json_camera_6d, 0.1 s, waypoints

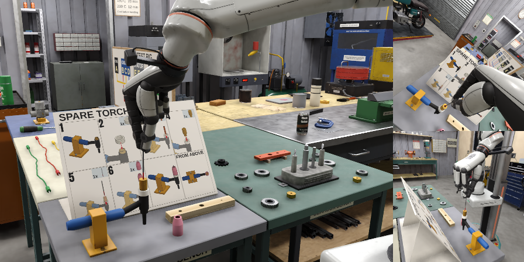R -121 24 812, -5 95 30, -60 -27 75, 0, tips 22 53 177, 24 72 178, 9 63 94, -14 59 84, -30 58 76. Base. Camera 459, 1 -97 -25
{"arm": {"position": [-0.121, 0.024, 0.812], "rotation": [-0.795, 0.143, -0.589, -0.604, -0.269, 0.750], "gripper": 0.000, "thumb": [0.022, 0.053, 0.177], "index": [0.024, 0.072, 0.178], "middle": [0.009, 0.063, 0.094], "ring": [-0.014, 0.059, 0.084], "little": [-0.030, 0.058, 0.076]}, "base": [0.000, 0.000, 0.000]}

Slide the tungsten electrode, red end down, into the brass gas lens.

{"arm": {"position": [-0.122, 0.028, 0.813], "rotation": [-0.796, 0.142, -0.589, -0.604, -0.270, 0.750], "gripper": 0.000, "thumb": [0.023, 0.061, 0.175], "index": [0.024, 0.072, 0.177], "middle": [0.009, 0.062, 0.095], "ring": [-0.014, 0.059, 0.084], "little": [-0.030, 0.058, 0.076]}, "base": [0.000, 0.000, 0.000]}
